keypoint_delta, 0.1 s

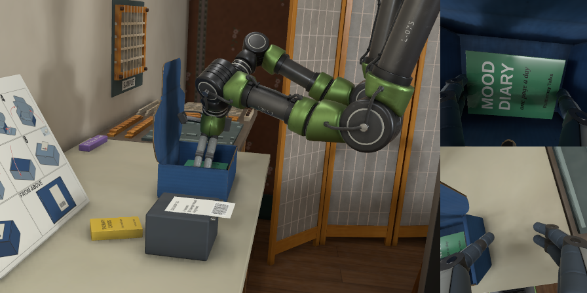R -6 289 1458, -41 91 5, 27 7 96, 65, tips 0 -41 145, 12 41 147, -12 40 147. L -15 363 1239, -12 99 1, 12 0 99, 126, tips 0 80 142, 12 -80 143, -12 -80 143. Base. Camera 1209, 1 24 97, 100 -6 0

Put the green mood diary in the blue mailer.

R500500500499500496501500504t500500500i500500500m500500500 L500524500500500500500500500t500479507i500517506m500517506 B500500500
